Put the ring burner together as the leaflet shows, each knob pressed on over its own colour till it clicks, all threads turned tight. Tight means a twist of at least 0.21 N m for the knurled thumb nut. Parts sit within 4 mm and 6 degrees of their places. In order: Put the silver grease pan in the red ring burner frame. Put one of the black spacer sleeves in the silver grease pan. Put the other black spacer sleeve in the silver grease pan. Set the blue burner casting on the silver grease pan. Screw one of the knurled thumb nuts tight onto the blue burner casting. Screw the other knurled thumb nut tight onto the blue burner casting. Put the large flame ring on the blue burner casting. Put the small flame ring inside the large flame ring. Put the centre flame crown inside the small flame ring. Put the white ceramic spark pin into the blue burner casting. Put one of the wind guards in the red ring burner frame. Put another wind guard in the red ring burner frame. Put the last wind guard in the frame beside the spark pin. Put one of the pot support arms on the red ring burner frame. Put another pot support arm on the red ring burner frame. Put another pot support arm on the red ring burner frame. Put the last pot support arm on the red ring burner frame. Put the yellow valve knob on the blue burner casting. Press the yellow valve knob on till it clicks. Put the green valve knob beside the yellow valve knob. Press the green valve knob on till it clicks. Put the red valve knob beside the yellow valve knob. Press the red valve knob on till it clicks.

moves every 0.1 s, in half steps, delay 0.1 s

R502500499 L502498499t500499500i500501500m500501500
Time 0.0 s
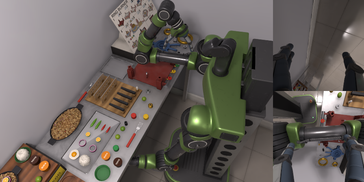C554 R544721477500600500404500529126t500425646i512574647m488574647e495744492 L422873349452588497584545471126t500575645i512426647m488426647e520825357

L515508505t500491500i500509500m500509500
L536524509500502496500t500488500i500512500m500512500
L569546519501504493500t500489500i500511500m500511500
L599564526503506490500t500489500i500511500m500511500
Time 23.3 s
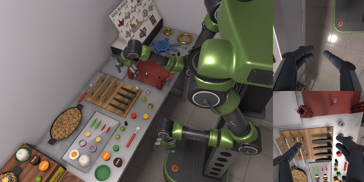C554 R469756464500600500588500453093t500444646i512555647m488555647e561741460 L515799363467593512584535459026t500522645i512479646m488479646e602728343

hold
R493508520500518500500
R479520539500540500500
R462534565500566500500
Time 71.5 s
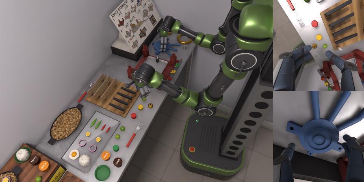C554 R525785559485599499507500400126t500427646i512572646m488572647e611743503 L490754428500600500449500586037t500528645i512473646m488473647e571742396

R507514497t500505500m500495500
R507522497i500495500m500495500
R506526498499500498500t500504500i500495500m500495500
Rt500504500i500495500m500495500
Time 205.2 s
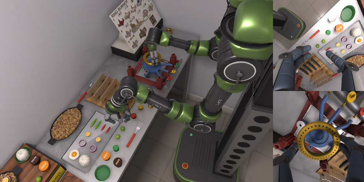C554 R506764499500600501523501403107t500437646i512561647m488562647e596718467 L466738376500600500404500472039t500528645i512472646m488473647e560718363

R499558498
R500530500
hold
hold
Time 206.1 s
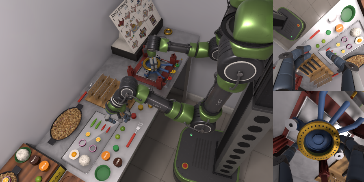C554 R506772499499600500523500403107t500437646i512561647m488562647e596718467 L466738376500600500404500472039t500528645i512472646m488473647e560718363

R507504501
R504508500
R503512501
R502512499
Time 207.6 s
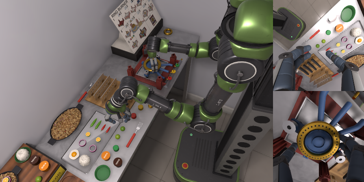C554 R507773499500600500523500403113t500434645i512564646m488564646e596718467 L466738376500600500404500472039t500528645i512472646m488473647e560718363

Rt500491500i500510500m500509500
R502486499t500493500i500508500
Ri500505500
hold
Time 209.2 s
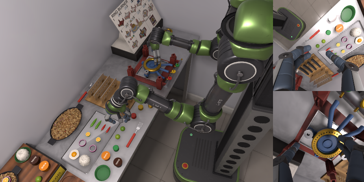C554 R515767513500600499519499402094t500444646i512555647m488555647e600718467 L466738376500600500404500472039t500528645i512472646m488473647e560718363

R584514651503512501500t500513501i500491501m500491501
R580516653502512499500t500503500i500497500m500497500
R574516658502512499500t500504500
R566516661502512499500t500502500i500499500m500499500
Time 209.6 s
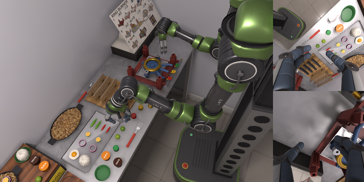C554 R527770538500600499513499401082t500451646i512550647m488550647e599718469 L466738376500600500404500472039t500528645i512472646m488473647e560718363

R555516666503512501500t500519498i500486500m500486500
R546516669503512501500t500500499i500498500m500498500
R536516671503512501500
R528514674503512501500t500490500
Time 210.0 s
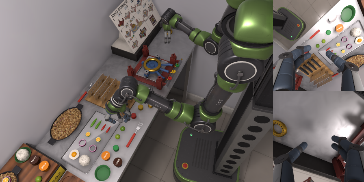C554 R534772561499600499507499400068t500459645i512544647m488543647e594717476 L466738376500600500404500472039t500528645i512472646m488473647e560718363

R524514674502512499500
R522518668502512499500
R517542642502510499500
R514564607503508501500
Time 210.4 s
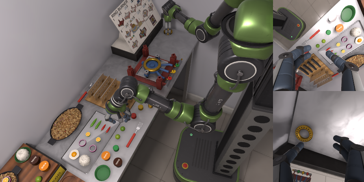C554 R538776591499600499500499400079t500451645i512547647m488547647e583710500 L466738377500600500404500472039t500528645i512472646m488473647e560718363

R507566564
R504550531
R499528509
hold
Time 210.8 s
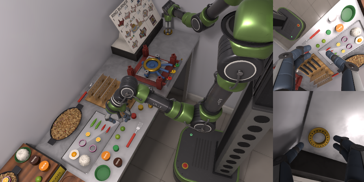C554 R539785599499600500498500400079t500451645i512547647m488547647e580705508 L466738377500600500404500472039t500528645i512472646m488473647e560718363

hold
hold
hold
hold
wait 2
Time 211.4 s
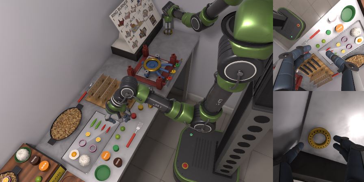C554 R539786599499600500498500400079t500451645i512547647m488547647e580704509 L466738377500600500404500472039t500528645i512472646m488473647e560718363

hold
R501496497
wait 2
R507502495499502498500
R511506491
R511510491
R508510494
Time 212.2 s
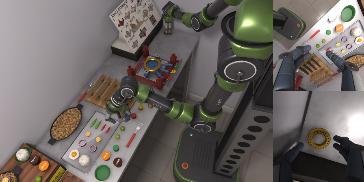C554 R539787599500600500497500400079t500451645i512547647m488547647e580705509 L466738377500600500404500472039t500528645i512472646m488473647e560718363

R505508496
hold
hold
hold
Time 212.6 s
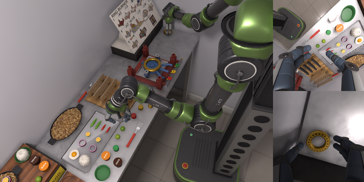C554 R540788598500600500497500400079t500451645i512547647m488547647e580705509 L466738377500600500404500472039t500528645i512472646m488473647e560718363

hold
R502500499499500498500t500506500i500495500m500495500
R502502499
R500504500
R502506499t500505500i500495500m500495500
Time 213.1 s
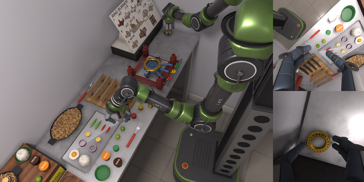C554 R540789598500600500497500400070t500456645i512543647m488543647e579704510 L466738377500600500404500472039t500528645i512472646m488473647e560718363

Rt500505500i500495500m500495500
Rt500505500i500495500m500495500
Rt500501500i500495500m500495500
R501498497t500503500i500498500m500498500
Rt500509499i500494499m500494499
Rt500516497i500489498m500489498
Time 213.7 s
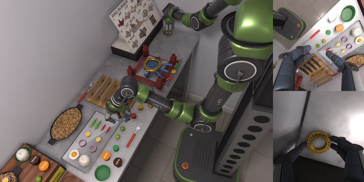C554 R540790599501600500497500400060t500461645i512539647m488538647e579704510 L466738377500600500404500472039t500528645i512472646m488473647e560718363

Rt500518497i500487498m500487498
R501494497t500518497i500486498m500486498
R501480497
R501460491
R492430471
R484410444
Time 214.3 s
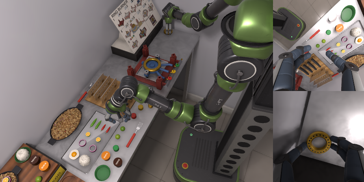C554 R540787598501600500497500400060t500462645i512539647m488538647e580706507 L466738377500600500404500472039t500528645i512472646m488473647e560718363

R469416404
R459434374
R453452353
R450462346
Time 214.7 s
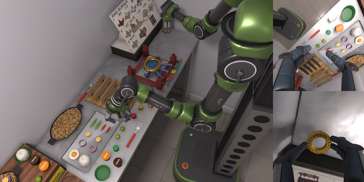C554 R536776587500600500497500400060t500462645i512539647m488538647e583711497 L466738377500600500404500472039t500528645i512472646m488473647e560718363

R448468342
R448470342501498502500
R448470342
R448470342
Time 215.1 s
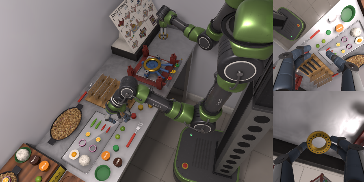C554 R527770559500600501497501400060t500462645i512539647m488538647e589716479 L466738377500600500404500472039t500528645i512472646m488473647e560718363

R446470343498500501500
R446470343
R446470343
R446470343
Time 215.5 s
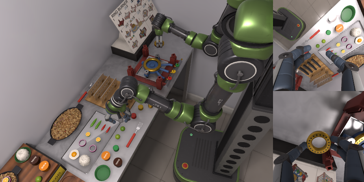C554 R518765534500600501498501400060t500462645i512539647m488538647e593718472 L466738376500600500404500472039t500528645i512472646m488473647e560718363

R446470343499500503500
R450476346
R455504365
R465534393
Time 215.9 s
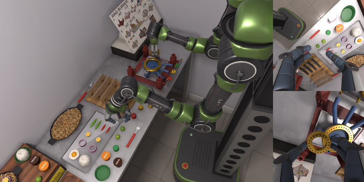C554 R511761513499600501498501400060t500462645i512539647m488538647e593718469 L466738376500600500404500472039t500528645i512472646m488473647e560718363

R476548432
R487542464
R497526486
hold
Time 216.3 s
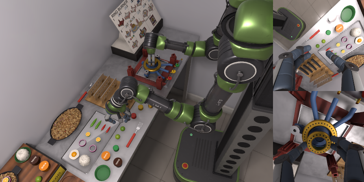C554 R506768499499600501498501400060t500462645i512539647m488538647e592718468 L466738376500600500404500472039t500528645i512472646m488473647e560718363

hold
hold
hold
hold
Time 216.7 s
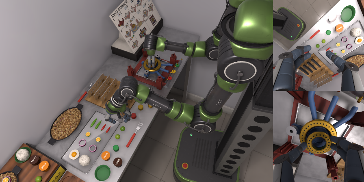C554 R506769499499600501498501400060t500462645i512539647m488538647e592718468 L466738376500600500404500472039t500528645i512472646m488473647e560718363

hold
hold
R503498501
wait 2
R504498500499500498500
R507498501
R507500501499502498500
R507502501499502498500
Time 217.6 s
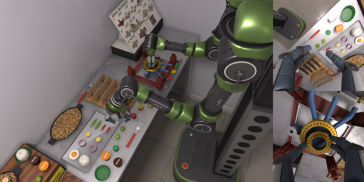C554 R506769499499600500498500400060t500462645i512539647m488538647e592718468 L466738376500600500404500472039t500528645i512472646m488473647e560718363

R504508500
R503510501
R502508499
R502504499
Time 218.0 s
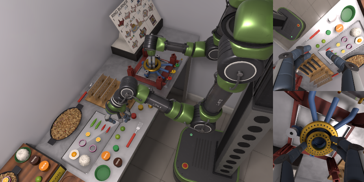C554 R507771499500600500497500400060t500462645i512539647m488538647e592718468 L466738376500600500404500472039t500528645i512472646m488473647e560718363

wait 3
Rt500513498i500489499m500490499
Rt500504500i500496500m500496500
R502490499t500499500i500501500m500501500
R502482499t500498500i500502500m500502500
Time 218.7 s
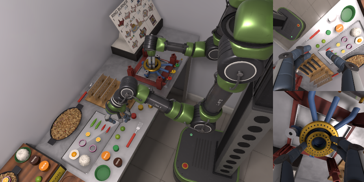C554 R507771499500600500497500400061t500461645i512539647m488539647e592718468 L466738376500600500404500472039t500528645i512472646m488473647e560718363

R502472499t500497500i500504500m500504500
R502468499t500496500i500504500m500504500
Rt500492500i500507500m500508500
Rm500506500
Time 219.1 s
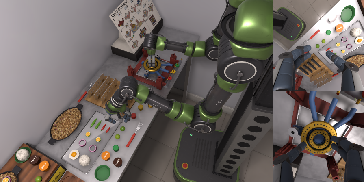C554 R507767499500600500497500400068t500457645i512543647m488543647e591718468 L466738376500600500404500472039t500528645i512472646m488473647e560718363

R502494499
hold
hold
hold
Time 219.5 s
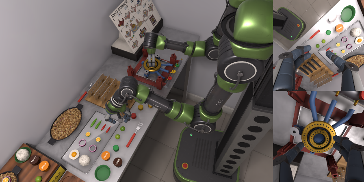C554 R507766499500600500497500400079t500452645i512547647m488547647e591718468 L466738376500600500404500472039t500528645i512472646m488473647e560718363

R501482487t500505500i500496500m500496500
R500470468t500513500i500488500m500488500
R496478428
R493498388t500512500i500488500m500488500
R491516361
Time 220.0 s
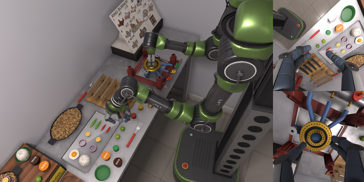C554 R506763493500600500497500400058t500463645i512538647m488538647e591718467 L466738376500600500404500472039t500528645i512472646m488473647e560718363

R489526347t500511499i500492499m500492499
R487528343t500502500i500497500m500497500
R489530342499500503500t500508499i500493499m500493499
R489530342t500521493i500482496m500482496
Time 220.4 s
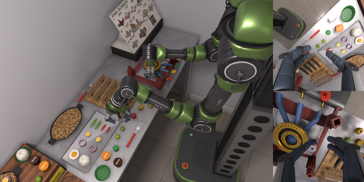C554 R504767469500600501497501400043t500471645i512530646m488530646e589717463 L466738376500600500404500472039t500528645i512472646m488473647e560718363

R489530342t500504499i500496499m500496499
R488530345498498501500t500494502i500503501m500502501
R489536351i500508502m500508502
R490556376
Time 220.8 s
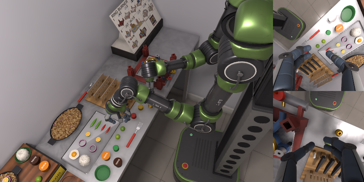C554 R502772444499600501497501400032t500475644i512525646m488525646e582716456 L466738376500600500404500472039t500528645i512472646m488473647e560718363

R493574410
R498570449
R501552476
R503528492
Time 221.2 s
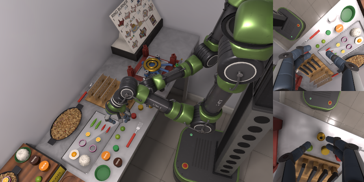C554 R501783430500600501498501400040t500471646i512528646m488528646e577713451 L466738376500600500404500472039t500528645i512472646m488473647e560718363

hold
hold
hold
hold
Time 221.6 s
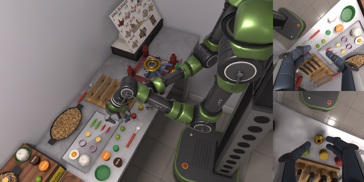C554 R501785429499600500498500400040t500471646i512528646m488528646e576713451 L466738376500600500404500472039t500528645i512472646m488473647e560718363

R504508500t500505500i500496501m500496501
R507516501
R509522501t500506500i500495500m500495500
R507524501500502500500t500506500i500494500m500494500
R505518502t500505500i500494500m500494500
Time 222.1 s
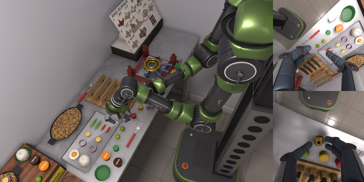C554 R502788429499600500497500400030t500476646i512524647m488524647e577713451 L466738376500600500404500472039t500528645i512472646m488473647e560718363

Rt500506500i500495500m500494500
Rt500506500i500494500m500494500
Rt500501499i500499499m500498499
Rt500505498i500496498m500495498
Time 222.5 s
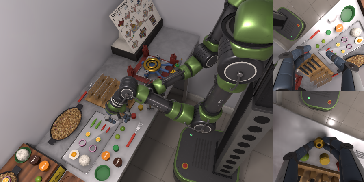C554 R502789430499600500497500400022t500480646i512519647m488519648e576713451 L466738376500600500404500472039t500528645i512472646m488473647e560718363

Rt500509496i500493497m500492497
Rt500512496i500491497m500490497
R503496501m500491497
R503480501
R502458506500498500500
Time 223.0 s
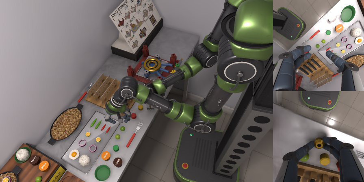C554 R502789430499600500497500400020t500481645i512518646m488519647e576713451 L466738376500600500404500472039t500528645i512472646m488473647e560718363

R503428529500492500500
R506408562500486500500
R510412604500478500500
R511426638500472500500
